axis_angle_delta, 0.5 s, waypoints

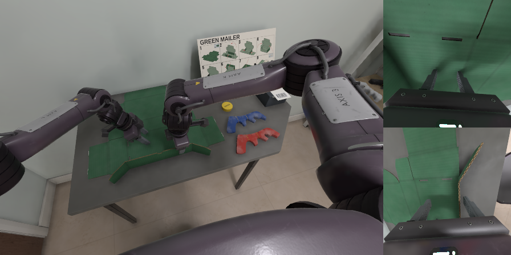R 492 -80 73, 26 0 -97, -97 -1 -26, 80. L 590 46 18, 0 -40 -92, 100 0 0, 49. Base. Head -17 53. Camera 124 -21 648, 58 -18 -80, -30 -96 0

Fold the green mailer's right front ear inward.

right position: 0.6 -9.9 -2.9; rotation: -0.05 0.90 0.44 13.6
left position: -0.4 -0.1 -1.3; rotation: 0.89 0.39 -0.23 0.6; gripper: 5.0
base: 0.0 0.0 0.0
